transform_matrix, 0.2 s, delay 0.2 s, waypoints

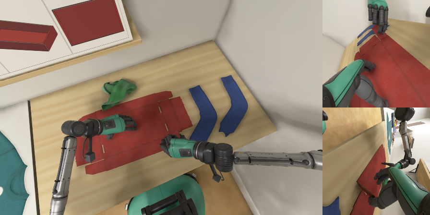R 386 -140 63, 67 -5 -74, 6 100 -2, 47, tips 15 14 125, 23 82 126, 6 72 125, -10 40 66, -22 39 59. L 505 48 15, 2 -3 -100, 1 100 -3, 96, tips 16 11 122, 21 -106 124, 4 -106 125, -13 -107 122, -28 -104 102. Base. Camera 300 -54 676, 35 -14 -93, -38 -93 0
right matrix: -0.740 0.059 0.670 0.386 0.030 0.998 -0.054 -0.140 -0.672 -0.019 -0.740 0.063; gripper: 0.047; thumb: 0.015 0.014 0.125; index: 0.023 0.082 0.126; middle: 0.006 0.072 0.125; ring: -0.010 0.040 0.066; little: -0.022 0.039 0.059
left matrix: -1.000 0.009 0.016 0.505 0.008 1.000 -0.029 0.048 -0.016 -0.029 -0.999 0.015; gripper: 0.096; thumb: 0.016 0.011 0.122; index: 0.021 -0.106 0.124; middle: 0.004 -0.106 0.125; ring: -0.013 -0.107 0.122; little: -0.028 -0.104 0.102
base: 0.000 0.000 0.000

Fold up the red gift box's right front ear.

right matrix: -0.745 0.054 0.665 0.389 0.028 0.998 -0.049 -0.141 -0.667 -0.018 -0.745 0.062; gripper: 0.033; thumb: 0.015 0.021 0.125; index: 0.023 0.073 0.126; middle: 0.006 0.064 0.125; little: -0.021 0.039 0.059
left matrix: -1.000 -0.001 -0.010 0.502 -0.001 1.000 0.000 0.051 0.010 0.000 -1.000 -0.003; gripper: 0.087; thumb: 0.017 0.009 0.123; middle: 0.003 -0.100 0.128
